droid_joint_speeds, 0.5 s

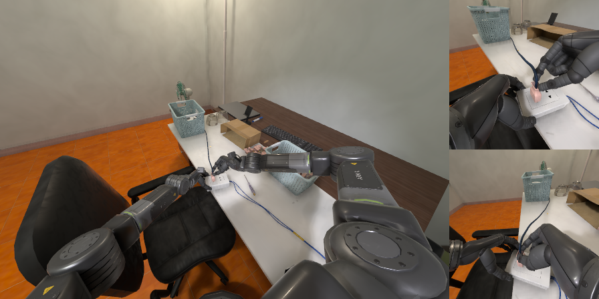R joints 63 67 -89 96 -135 12 -91, 536 -287 93, 22 64 -74, 96 -28 4, 0, tips 16 36 124, 16 59 126, 6 44 74, -10 40 66, -22 39 60. L joints 65 -14 -92 36 -103 22 -138, 542 -253 31, -19 -57 -80, -95 32 0, 65, tips 16 -8 124, 21 -88 125, 4 -88 125, -12 -85 122, -27 -84 109. Torso joints 293. Camera 84 -49 646, 65 -43 -63, -53 -85 2

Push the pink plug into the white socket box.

[-0.37, 0.01, 0.40, 0.05, -0.45, 0.00, 0.22, 0.99, -0.003, 0.000, 0.000, 0.001, -0.002, 0.000, 0.000, 0.000, 0.000, 0.000, 0.000, 0.000, 0.000, 0.000, 0.000, 0.00, 0.00, 0.00, 0.00, 0.00, 0.00, 0.00, 0.49, 0.000, 0.000, 0.000, 0.000, 0.000, 0.000, 0.000, 0.000, 0.000, 0.000, 0.000, 0.000, 0.000, 0.000, 0.000, 0.000]
